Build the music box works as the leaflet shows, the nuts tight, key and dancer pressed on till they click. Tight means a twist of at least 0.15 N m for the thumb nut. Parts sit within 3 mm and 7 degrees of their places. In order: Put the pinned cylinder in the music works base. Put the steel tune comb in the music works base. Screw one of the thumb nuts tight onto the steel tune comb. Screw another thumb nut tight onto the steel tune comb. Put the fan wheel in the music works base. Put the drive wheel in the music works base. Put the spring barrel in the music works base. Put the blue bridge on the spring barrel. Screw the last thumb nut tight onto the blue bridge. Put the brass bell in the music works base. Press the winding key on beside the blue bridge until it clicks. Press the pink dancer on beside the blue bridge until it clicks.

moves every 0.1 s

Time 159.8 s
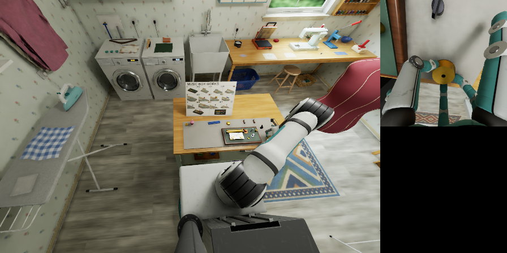C558 R665727365500600500578500438044t500471647i612464630m517524646r482525647l388464630e612593322

R501501502t500510496m496494497r505493497l506502505
R501500502i494502505l506502505
R502495502t500508497i494502505r505492497l506502505
R501489502500501500500i494502505l506502505
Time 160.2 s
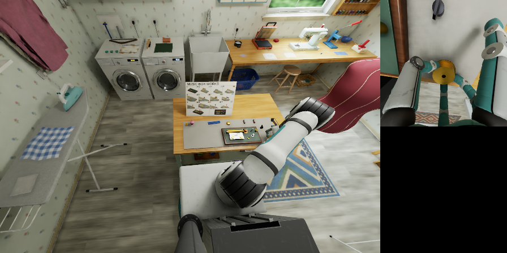C558 R665725366500600500578500437043t500472646i605466636m517524646r483525647l395466636e612592321

R496478504500504500500i494502504l506502504
R488468506500509500500i494502504r504492497l506502504
R475466512500517500500i493502504
R463471516500524500500i493502504l506502503
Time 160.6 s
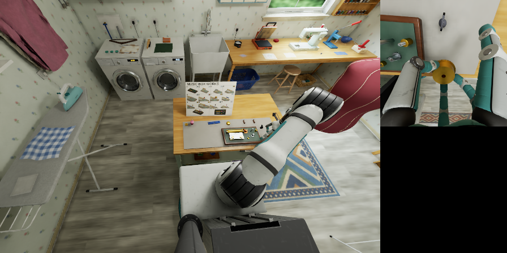C558 R656711369500600501565500424043t500472646i597468641m517524646r483525647l401468640e607580321

R456480519499529500500i493502504l506502503
R454487520499530501500i494502503
R458494519500528501500i495502503l506502503
R464498516500524501500
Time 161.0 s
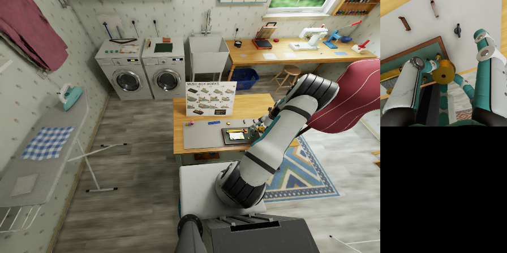C558 R637706376500600500527500404042t500472646i591471644m517524646r482525647l408470644e596570324

R472501513500519501500
R479502511500514500500
R485504508500510500500
R491505505500507501500
